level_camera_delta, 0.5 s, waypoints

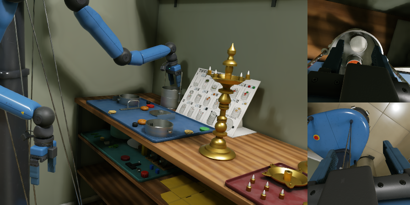R -361 559 1023, 0 100 0, -24 0 -97, 94. L 161 320 1837, 26 95 19, 59 0 -81, 58. Base. Camera 1308, 2 24 97, 100 -8 0

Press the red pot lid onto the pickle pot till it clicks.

L413504450488500516507 B500500500
